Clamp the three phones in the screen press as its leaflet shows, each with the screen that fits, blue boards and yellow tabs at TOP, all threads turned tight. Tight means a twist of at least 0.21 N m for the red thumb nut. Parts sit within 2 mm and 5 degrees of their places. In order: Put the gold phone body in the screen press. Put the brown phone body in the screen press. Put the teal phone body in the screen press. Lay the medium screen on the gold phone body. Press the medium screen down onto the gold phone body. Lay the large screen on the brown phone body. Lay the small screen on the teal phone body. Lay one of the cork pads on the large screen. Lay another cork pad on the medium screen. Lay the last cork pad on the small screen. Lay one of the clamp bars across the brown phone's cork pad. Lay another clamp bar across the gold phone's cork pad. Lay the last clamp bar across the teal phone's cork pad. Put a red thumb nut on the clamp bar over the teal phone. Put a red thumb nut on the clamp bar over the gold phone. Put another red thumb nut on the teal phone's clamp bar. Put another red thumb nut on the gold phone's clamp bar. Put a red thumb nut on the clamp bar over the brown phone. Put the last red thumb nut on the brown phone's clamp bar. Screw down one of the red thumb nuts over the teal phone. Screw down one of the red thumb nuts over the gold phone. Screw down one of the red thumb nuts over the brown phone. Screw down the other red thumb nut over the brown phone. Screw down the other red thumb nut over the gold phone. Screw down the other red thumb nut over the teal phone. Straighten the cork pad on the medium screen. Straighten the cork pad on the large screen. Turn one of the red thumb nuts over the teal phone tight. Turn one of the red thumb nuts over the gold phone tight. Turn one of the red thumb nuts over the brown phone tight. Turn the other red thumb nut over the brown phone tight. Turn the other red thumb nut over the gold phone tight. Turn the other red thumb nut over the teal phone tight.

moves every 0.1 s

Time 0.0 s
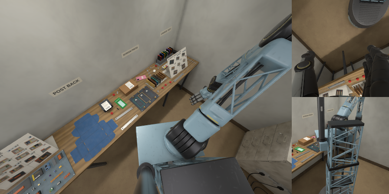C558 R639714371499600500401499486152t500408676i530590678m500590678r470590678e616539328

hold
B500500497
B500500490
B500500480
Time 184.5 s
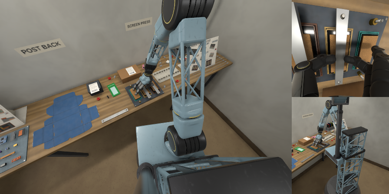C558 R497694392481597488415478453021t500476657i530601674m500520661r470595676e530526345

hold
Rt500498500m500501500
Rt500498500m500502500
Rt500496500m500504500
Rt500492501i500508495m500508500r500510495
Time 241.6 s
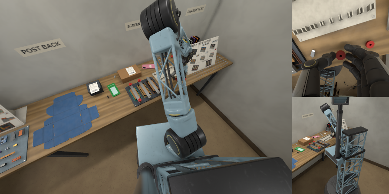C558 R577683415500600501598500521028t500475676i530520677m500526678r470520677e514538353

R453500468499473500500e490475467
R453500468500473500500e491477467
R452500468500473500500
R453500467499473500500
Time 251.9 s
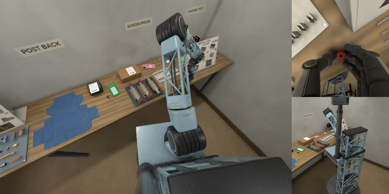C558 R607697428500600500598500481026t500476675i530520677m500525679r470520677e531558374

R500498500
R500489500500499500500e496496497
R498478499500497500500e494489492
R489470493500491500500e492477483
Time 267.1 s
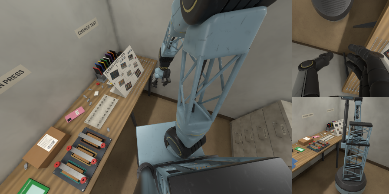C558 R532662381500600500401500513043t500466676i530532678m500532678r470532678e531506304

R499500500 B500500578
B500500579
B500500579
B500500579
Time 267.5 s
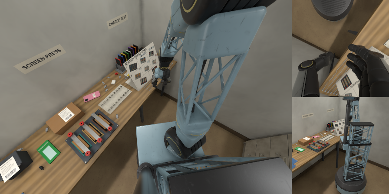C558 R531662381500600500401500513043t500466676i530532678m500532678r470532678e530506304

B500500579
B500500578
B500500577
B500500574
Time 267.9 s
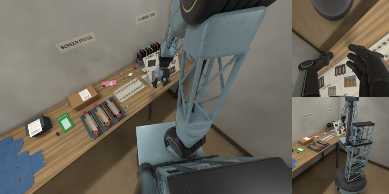C558 R531662381500600500401500513043t500466676i530532678m500532678r470532678e530506304

B500500571
B500500568
B500500565
B500500561
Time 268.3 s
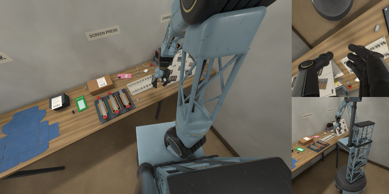C558 R531662381500600500401500513043t500466676i530532678m500532678r470532678e530506304

R501500500 B500500556
B500500551
B500500546
B500500540
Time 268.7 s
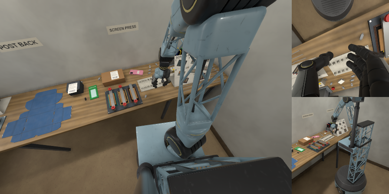C558 R531662381500600500401500513043t500466676i530532678m500532678r470532678e530506305

B500500534
R501499500 B500500529
B500500523
R501500500 B500500516
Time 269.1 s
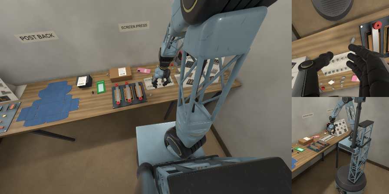C558 R532662381500600500401500513043t500466676i530532678m500532678r470532678e531505304

B500500509
R501500500
hold
hold
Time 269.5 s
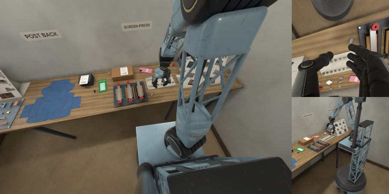C558 R532662381500600500401500513043t500466676i530532678m500532678r470532678e531505304

hold
R505502517500502500500
R511504536501504500500
R513506548501504500500
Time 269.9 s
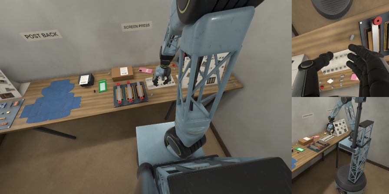C558 R533662387500600500401500515043t500466676i530532678m500532678r470532678e529508311

R515505550501505500500
R516505551501505499500
R516506553502505499500
R515506552502505500500e494521536
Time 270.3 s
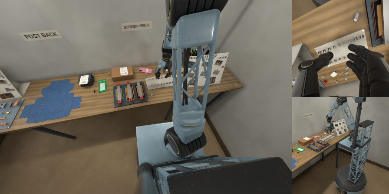C558 R541665411501600501403500523043t500466676i530532678m500532678r470532678e527516327

R515505552502506500500
R517506552502506499500
R519506551502506499500
R522507549503506500500
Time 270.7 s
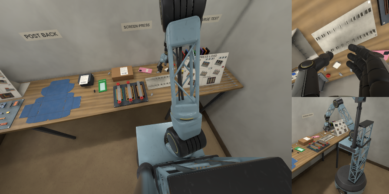C558 R547668431501600502405501530043t500466676i530532678m500532678r470532678e526526344

R523507548503507500500
R524507548502507499500e504528533
R524508548502507499500e504531533
R526508547502507499500e508532531
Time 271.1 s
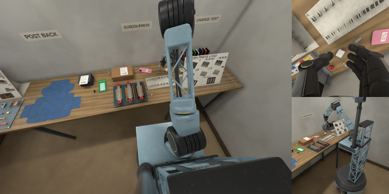C558 R559672455503600504409501542043t500466676i530532678m500532678r470532678e529539359

R528508545503507499500e512532530
R531509543503508499500e514532528
R534510540503509499500e517533527
R537511538503509499500e519535526
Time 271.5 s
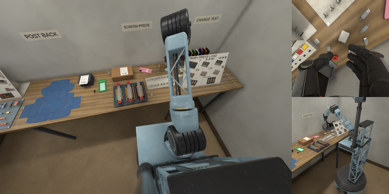C558 R572676474504600506415501552043t500466676i530532678m500532678r470532678e535554372

R536512535503509499500
R527516527502507499500
R518519518502504499500
R509512509
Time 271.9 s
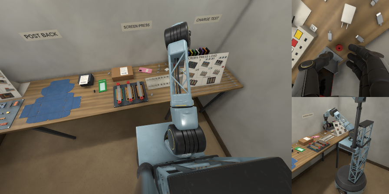C558 R584683486506600507421501561043t500466676i530532678m500532678r470532678e542569381

R502503503501501500500
hold
R500500499
hold
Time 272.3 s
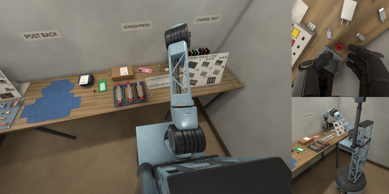C558 R585684487506599508421500562043t500466676i530532678m500532678r470532678e542570381

hold
hold
hold
hold
R500510499
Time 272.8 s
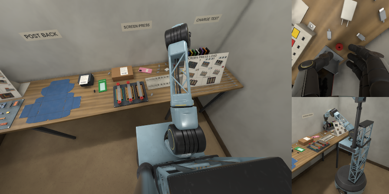C558 R585684487506599508421500562043t500466676i530532678m500532678r470532678e542569381

R500521497500499500500
R501525497
R501521498
R501518499
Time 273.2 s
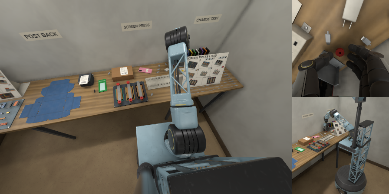C558 R585694486506599508421500561043t500466676i530532678m500532678r470532678e543573383

R501515500
R500509500
hold
Rt500503500i500497501m500496500r500497500
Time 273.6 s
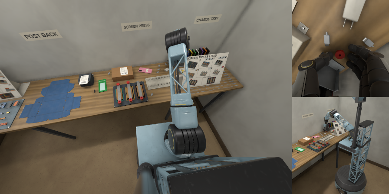C558 R586697486506599508421500561043t500466676i530531677m500532678r470532678e544575384

Rt500507500i500494501m500493500r500493500
Rt500510500i500491501m500490500r500490500
Rt500502500i500499500m500499500r500499500
R501503499500500499500t500505499i500496499m500497499r500498499
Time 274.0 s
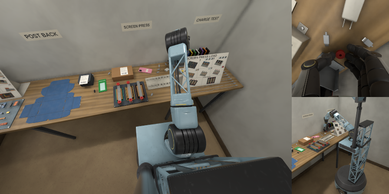C558 R585696486505600508421499561029t500473676i530527678m500525678r470524678e544575384

Rt500507498i500495499m500496499r500497499
Ri500494499
hold
Ri500497500m500494499r500498500
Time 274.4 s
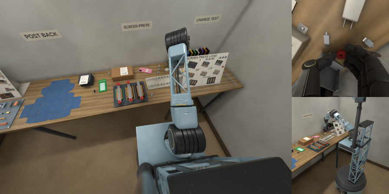C558 R585697486506599508421499561026t500476675i530523677m500525678r470521677e544575384

Rm500493498
hold
Rt500505499r500499500
hold
R500496500
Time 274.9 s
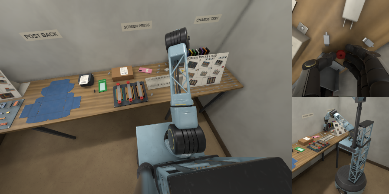C558 R585696486506599508421500561026t500476675i530523677m500525678r470520677e544575384

R500486499e495493497
R495474496i500498500r500499500e490483491
R484465489500499500500e486472486
R473470481500498500500
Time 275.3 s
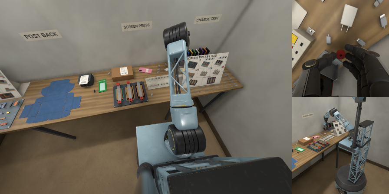C558 R581685483506599509420499560026t500476675i530521677m500525678r470520677e540568380

R462485473500498500500
R456497469499498500500
R455499468499498500500
R455499468499498500500e470477478
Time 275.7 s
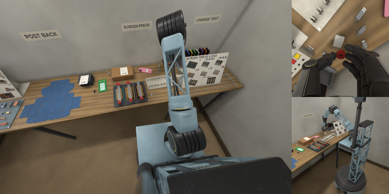C558 R562683469506599509418499558026t500476675i530521677m500525678r470519677e529554370

R455499468499498500500e470479478
R454500468499498500500e472480477
R454500468500498500500
R454500468500498500500
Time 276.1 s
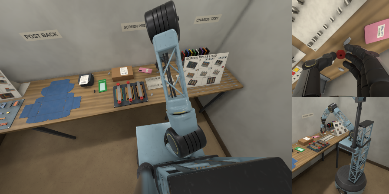C558 R542683455506599510417499555026t500476675i530521677m500525678r470519677e517545360

R454499468499498500500
R454500468499498500500
R454500468499498500500e476488476
R454500468499498500500e476489476
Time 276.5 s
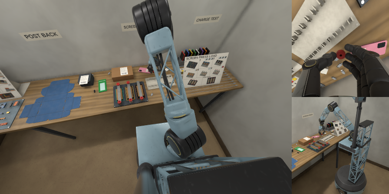C558 R522683441506599509415500552026t500476675i530521677m500525678r470519677e507538349

R454500468499498500500e477490476
R455499468499498500500e479490475
R456500468500498500500e480491475
R455500468500498500500e480492475
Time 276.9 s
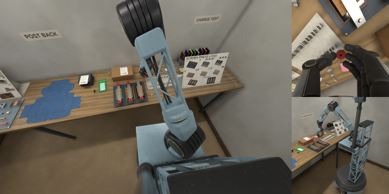C558 R502683427506599510413500550025t500476675i530521677m500525678r470519677e497533338

R455500468499497500500e481493475
R456500469e482495476
R458500470499498501500e483495477
R468499478
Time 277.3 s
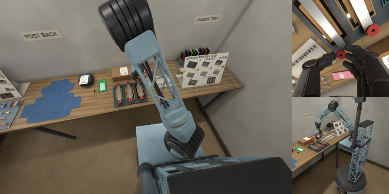C558 R483682414505599509412500547025t500476675i530521677m500525678r470519677e489531328

R485500490500499500500
hold
R501500500
hold
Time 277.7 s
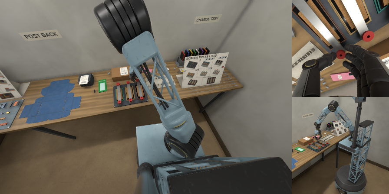C558 R481683413505599510411500546025t500476675i530521677m500525678r470519677e487530325

hold
R500500500
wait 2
R501500501
R501501501
R501505502
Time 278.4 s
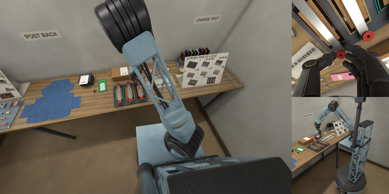C558 R481683413505599509411500546025t500476675i530521677m500525678r470519677e487530326

R502509502
R502509502
R501506501500502500500
R500502500500510500500
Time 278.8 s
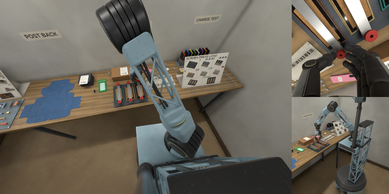C558 R482686414505599509412500547025t500476675i530521677m500525678r470519677e486532328

R499501500500520500500
R499501500500533500500
R499500500500543500500e471516491
R498500501500547500500
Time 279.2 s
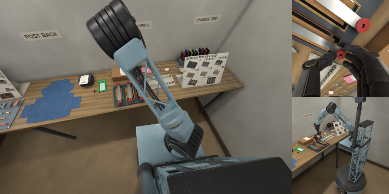C558 R482686414508599507435500576025t500476675i530521677m500525678r470519677e478537325

R498500501500547500500
R498500501500547500500e474521495
R498500501500548500500i500499500m500493499
R498500502500548500500e478521499
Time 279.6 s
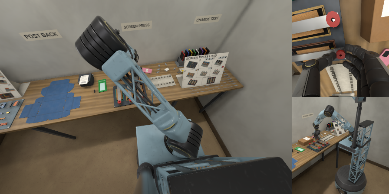C558 R481686414511599498511500599025t500476676i530520677m500524678r470519677e467545323

R499500502500548500500
R500501502500549500500t500506498r500499500e484520502
R500501501500539501500t500503499m500497499
R500501501500519501500t500500501m500500499r500501500
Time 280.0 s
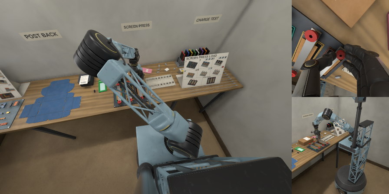C558 R481686414507599492571500570025t500476675i530520677m500524679r470519677e460553324

Rt500499500i500501500m500501500
Rt500499500i500502500r500502500
Rt500499499m500501500r500502500
R501500500t500498500i500502500m500501500r500502500
Rt500494500i500506500m500505500r500506500
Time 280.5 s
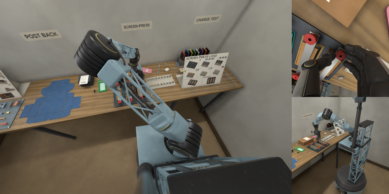C558 R481687414507599492574501567029t500474676i530522677m500526679r470521677e460553324

Rt500493500i500507501m500504500r500507501
Rt500495500r500506501
Rt500498500i500504500r500504500
Ri500502500r500502500
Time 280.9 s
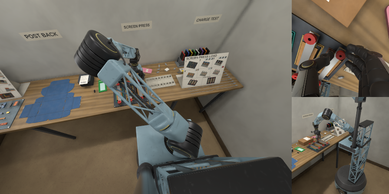C558 R481687414507599492574501567038t500468676i530528678m500530679r470528678e460553324

hold
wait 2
R500492500m500499499r500501500
R500485500
R501482499
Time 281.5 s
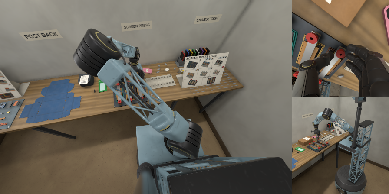C558 R481683414506599492574501567038t500468676i530529678m500529678r470529678e461552323

R501485500e500496494
R500491500e498499496
Re499500499
R501500500
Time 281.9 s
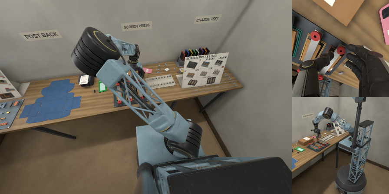C558 R481679414507599492574501567037t500468676i530529678m500529678r470529678e461550321

hold
Rt500498500i500502500m500502500r500502500
Rt500495500i500506500m500506500r500505500
Rt500492500i500509500m500509500r500508500
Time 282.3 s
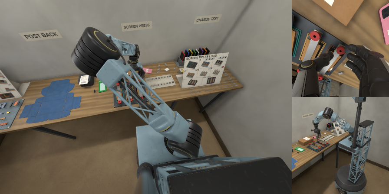C558 R481679414507599492574501567043t500466676i530532678m500532678r470532678e461550321

Rt500489500i500511500m500511500r500510500
Rt500488500i500511500m500511500r500511500
Rt500488500i500511500m500511500r500512500
Rt500488500i500512500m500512500r500512500
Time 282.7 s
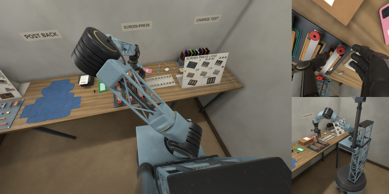C558 R481679414507599492574501567069t500453676i530546678m500545678r470546678e461550321

Rt500488500i500512500m500512500r500512500
Rt500487500i500512500m500512500r500512500
Rt500487500i500512500m500512500r500512500
Rt500487500i500511500m500512500r500512500
